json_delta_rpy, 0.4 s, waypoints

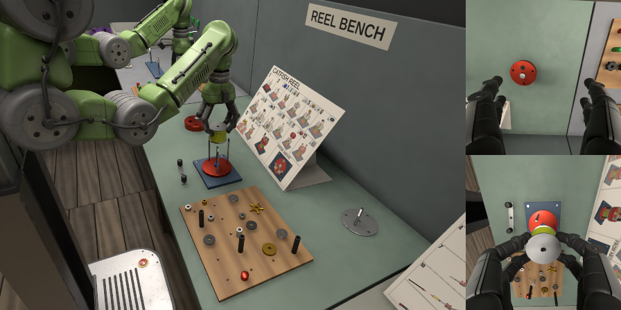R 432 -27 172, 0 0 -100, 100 0 0, 37, tips 19 -26 146, 18 27 146, -18 27 146, -18 -27 146. L 445 373 199, 0 0 -100, -1 100 0, 126, tips 18 74 147, 18 -74 147, -18 -74 147, -18 74 147. Base. Camera 140 -701 588, 38 73 -57, 90 -42 6

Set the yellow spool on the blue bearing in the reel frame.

{"right": {"position": {"x": -0.8, "y": -1.3, "z": -40.9}, "grip": 0.18, "thumb": {"thumb_x": -0.7, "thumb_y": 16.0, "thumb_z": -5.1}, "index": {"index_x": 0.0, "index_y": -24.4, "index_z": -8.4}, "middle": {"middle_x": 0.0, "middle_y": -23.2, "middle_z": -7.9}, "ring": {"ring_x": 0.0, "ring_y": 24.8, "ring_z": -8.9}}, "left": {"position": {"x": -0.3, "y": 0.2, "z": 0.1}}, "base": {"forward": -0.2, "left": 0.1, "turn_left": 0.0}}
